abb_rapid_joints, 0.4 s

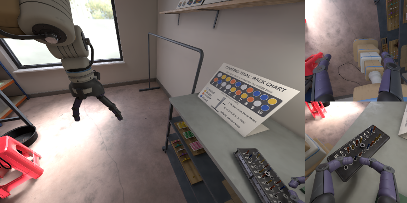R joints 80 128 -102 125 -35 26 140, 223 -450 891, 54 47 -70, 67 -75 1, 13, tips 0 -15 130, 0 14 131. L joints 140 13 -121 92 -72 46 -107, 400 177 1058, 0 0 -100, 0 -100 0, 126, tips 0 75 146, 0 -74 147. Torso joints 450. Base. Head -2 36. Camera 111 -5 1335, 81 -2 -59, -3 -100 0
T_ROB_R: MoveAbsJ [80.3,127.9,-101.7,125.2,-34.9,26.0,139.6], vmax, fine, tool0;
T_ROB_R: g_MoveTo 13.1;
T_ROB_R: Set_thumb [0.0,-15.3,130.4];
T_ROB_R: Set_index [0.0,14.4,130.7];
T_ROB_L: MoveAbsJ [139.7,13.5,-120.9,91.7,-71.8,45.5,-107.3], vmax, fine, tool0;
T_ROB_L: g_MoveTo 126.1;
T_ROB_L: Set_thumb [0.0,74.5,146.0];
T_ROB_L: Set_index [0.0,-74.0,146.6];
Set_torso [450.0];
Set_base [0.0,0.0,0.0];
Set_head [-1.8,36.2];

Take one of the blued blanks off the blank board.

T_ROB_R: MoveAbsJ [69.8,129.8,-85.1,119.5,-44.7,30.8,127.0], vmax, fine, tool0;
T_ROB_R: g_MoveTo 13.3;
T_ROB_R: Set_thumb [0.0,-15.4,130.4];
T_ROB_R: Set_index [0.0,14.7,130.9];
T_ROB_L: MoveAbsJ [139.7,13.4,-120.9,91.6,-71.8,45.5,-107.3], vmax, fine, tool0;
